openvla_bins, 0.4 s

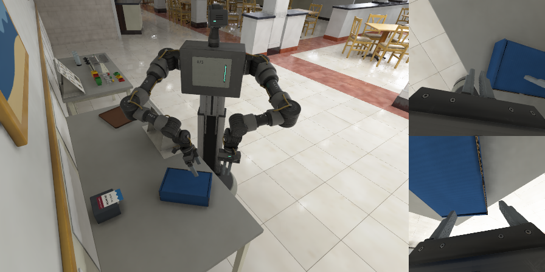R -39 176 1175, 38 82 42, 11 -49 86, 96. L 111 187 1113, -12 91 39, -99 -14 2, 12. Base. Camera 1764, 3 -79 -62

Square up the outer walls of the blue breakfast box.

77 129 110 147 119 144 197 111 134 138 98 106 149 21 128 128 128
